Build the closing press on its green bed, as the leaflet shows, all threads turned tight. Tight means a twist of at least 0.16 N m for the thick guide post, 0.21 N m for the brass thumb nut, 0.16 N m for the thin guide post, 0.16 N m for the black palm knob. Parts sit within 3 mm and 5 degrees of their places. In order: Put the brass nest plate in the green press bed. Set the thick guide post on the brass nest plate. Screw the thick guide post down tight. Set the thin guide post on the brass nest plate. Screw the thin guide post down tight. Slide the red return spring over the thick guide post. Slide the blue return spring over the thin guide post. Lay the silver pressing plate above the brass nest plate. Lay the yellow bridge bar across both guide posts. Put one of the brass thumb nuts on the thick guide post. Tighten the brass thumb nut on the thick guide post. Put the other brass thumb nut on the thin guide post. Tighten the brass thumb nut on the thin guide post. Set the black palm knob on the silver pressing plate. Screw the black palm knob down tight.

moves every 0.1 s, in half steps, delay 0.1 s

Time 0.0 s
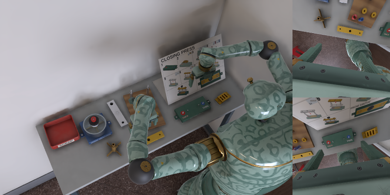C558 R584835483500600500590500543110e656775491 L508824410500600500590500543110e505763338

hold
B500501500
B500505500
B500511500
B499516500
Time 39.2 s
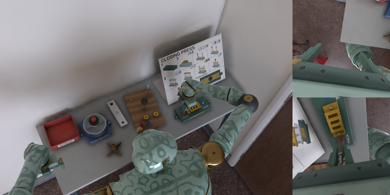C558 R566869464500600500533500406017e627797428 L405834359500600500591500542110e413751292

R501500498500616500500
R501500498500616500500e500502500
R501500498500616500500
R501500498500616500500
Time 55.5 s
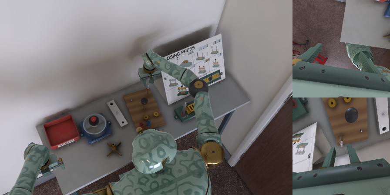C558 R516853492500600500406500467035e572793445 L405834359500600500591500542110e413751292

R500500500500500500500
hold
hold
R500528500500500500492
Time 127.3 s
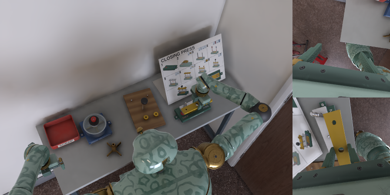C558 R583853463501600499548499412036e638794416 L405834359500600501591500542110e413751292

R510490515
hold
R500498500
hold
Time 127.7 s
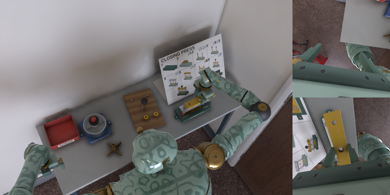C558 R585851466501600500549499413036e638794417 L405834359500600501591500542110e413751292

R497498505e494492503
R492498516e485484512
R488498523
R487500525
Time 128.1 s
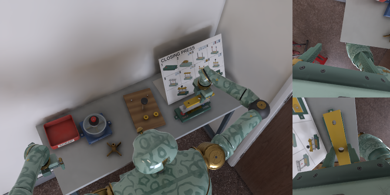C558 R583851469501600500549499413036e635791419 L405834359500600500591500542110e413751292

R490502519
R494506511
R497506505
R499506502
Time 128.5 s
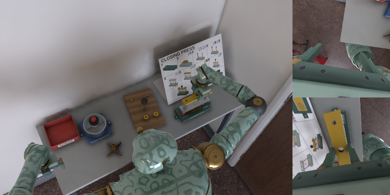C558 R582853472501600500549499413036e633791422 L405834359500600500591500542110e413751292

R500508500
R501508498
R501506498
hold
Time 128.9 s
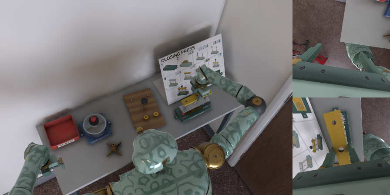C558 R582855472501600500549499413036e633791422 L405834359500600501591500542110e413751292

hold
hold
R501508498
R501518498
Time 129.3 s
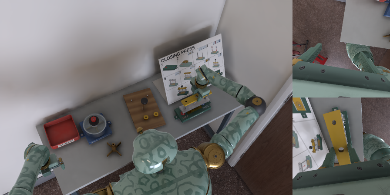C558 R582855472501600500549499413036e633791422 L405834359500600501591500542110e413751292

R501520498
R500516500
R500510500
R500504500
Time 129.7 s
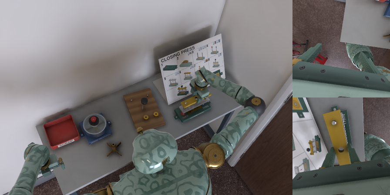C558 R582860472501600500549499413036e633793422 L405834359500600500591500542110e413751292

R500502500
R501500498
R501500498500500500500
hold
R500500500500500500516
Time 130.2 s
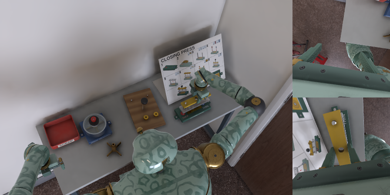C558 R582860472501600500549499413036e633793422 L405834359500600501591500542110e413751292

hold
hold
R501500498
R499494497
R496470498
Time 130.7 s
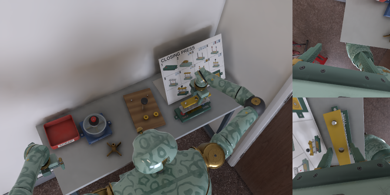C558 R582860472501600500549499413052e633793422 L405834359500600500591500542110e413751292

R486444497500494500500
R453436491500474500500
R417446486500452500500
R396476483500438500500
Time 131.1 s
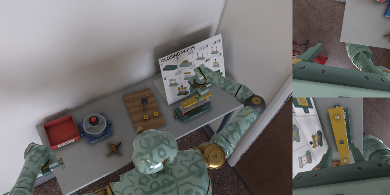C558 R575849471501600501561500420052e628787426 L405834359500600501591500542110e413751292

R388508481500430500500e433474546
R390532480500424500500
R395548481499422502500
R399562481499424502500
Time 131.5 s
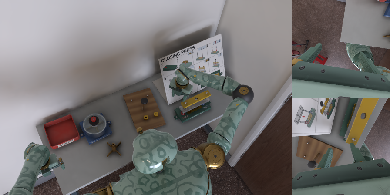C558 R550852467502600501593499464052e612784436 L405834359500600500591500542110e413751292

R409574479499428502500
R424584480499438502500
R440588484501450503500
R461574488501470503500
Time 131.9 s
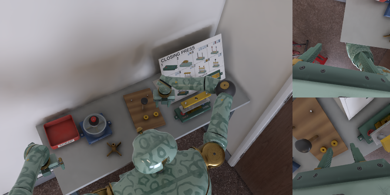C558 R532869462501600500599499514052e596791443 L405834359500600500591500542110e413751292

R478552491
R491528495502498501500
hold
hold
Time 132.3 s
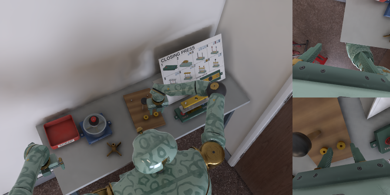C558 R527879460500600500597500523052e592795444 L405834359500600500591500542110e413751292

hold
R501516498500500500490
R501534498
R501532498
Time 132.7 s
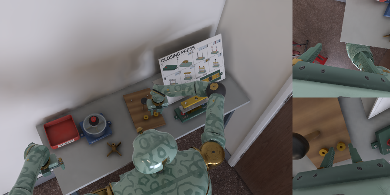C558 R527881460500600500597500523042e592796444 L405834359500600501591500542110e413751292

R500520500
R500510500
hold
hold
